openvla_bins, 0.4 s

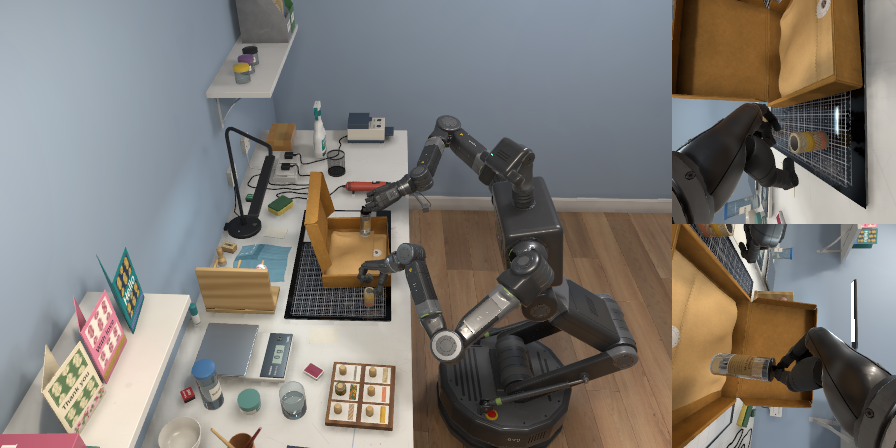R 112 -56 2025, -67 25 70, -59 38 -71, 0, tips 16 40 124, 17 52 126, 6 45 64, -10 43 57, -22 42 52. L 104 218 1885, -39 88 28, 62 47 -63, 30, tips 16 -16 107, 16 -78 108, 6 -44 74, -10 -40 66, -22 -39 59. Base. Camera 1436, -5 -78 -63

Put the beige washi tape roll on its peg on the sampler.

128 128 128 128 128 128 0 128 128 128 128 128 128 128 128 128 128 128 128 128 128 128 129 134 131 128 128 128 74 129 126 128 128 131 128 128 128 128 128 128 128 128 128 128 128 128 128
